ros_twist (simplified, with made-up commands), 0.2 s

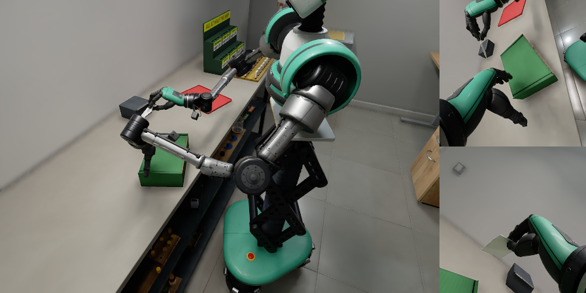R 552 -64 1056, 82 -4 -57, 57 1 82, 0, tips 15 40 124, 21 52 125, 4 54 125, -12 49 121, -27 51 109. L 508 204 997, 10 8 -99, -10 99 7, 96, tips 15 12 123, 21 -105 124, 4 -106 126, -13 -107 122, -28 -104 102. Base. Camera 261 836 1594, 1 -77 -63, -100 -3 3

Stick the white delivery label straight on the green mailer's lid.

right_twist: {linear: {x: -0.144, y: 0.227, z: -0.034}, angular: {x: 0.00, y: 0.03, z: 0.18}}
right_gripper: {position: 0.000}
right_thumb: {thumb_x: 0.000, thumb_y: 0.000, thumb_z: 0.000}
right_index: {index_x: 0.000, index_y: 0.000, index_z: 0.000}
right_middle: {middle_x: 0.000, middle_y: 0.000, middle_z: 0.000}
right_ring: {ring_x: 0.000, ring_y: 0.000, ring_z: 0.000}
right_little: {little_x: 0.000, little_y: 0.000, little_z: 0.000}
left_twist: {linear: {x: 0.000, y: 0.000, z: 0.000}, angular: {x: 0.00, y: 0.00, z: 0.00}}
left_gripper: {position: 0.096}
left_thumb: {thumb_x: 0.000, thumb_y: 0.000, thumb_z: 0.000}
left_index: {index_x: 0.000, index_y: 0.000, index_z: 0.000}
left_middle: {middle_x: 0.000, middle_y: 0.000, middle_z: 0.000}
left_ring: {ring_x: 0.000, ring_y: 0.000, ring_z: 0.000}
left_little: {little_x: 0.000, little_y: 0.000, little_z: 0.000}
cmd_vel: {linear: {x: 0.000, y: 0.000}, angular: {z: 0.00}}
